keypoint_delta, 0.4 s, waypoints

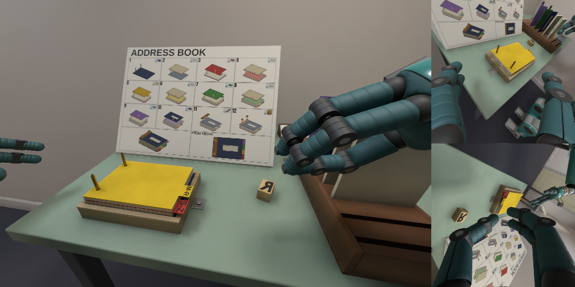R 90 98 153, -78 59 20, -62 -69 -37, 13, tips 0 -16 145, 12 14 146, -12 15 146. L -284 126 197, 79 43 44, 57 -26 -77, 126, tips 0 75 145, 12 -74 147, -12 -74 147. Base. Head 6 27. Camera 233, 0 45 89, 100 0 0

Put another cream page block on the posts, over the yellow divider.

R562441501522526480523538451t500500500i500500500m500500500 B500500500
